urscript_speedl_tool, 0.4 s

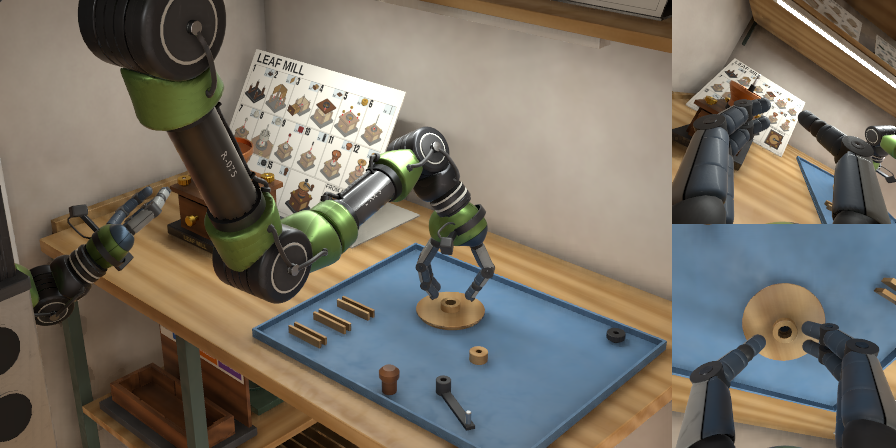R 165 828 1456, -5 100 1, -97 -5 24, 40, tips 0 -29 146, 12 28 147, -12 28 147. L -316 702 1562, 56 -36 74, 60 -45 -67, 30, tips 0 24 145, 12 -23 146, -12 -23 146. Base. Camera 880, -1 44 90, 100 3 0

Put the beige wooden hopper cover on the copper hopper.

speedl(in_tool([0.000, 0.000, 0.033, 0.00, 0.00, 0.00]), a=5) # right
rq_move(175) # right
set_thumb([0.000, 0.000, 0.000]) # right
set_index([0.000, 0.000, 0.000]) # right
set_middle([0.000, 0.000, 0.000]) # right
speedl(in_tool([0.000, 0.000, 0.000, 0.00, 0.00, 0.00]), a=5) # left
rq_move(195) # left
set_thumb([0.000, 0.000, 0.000]) # left
set_index([0.000, 0.000, 0.000]) # left
set_middle([0.000, 0.000, 0.000]) # left
set_base([0.000, 0.000, 0.000])
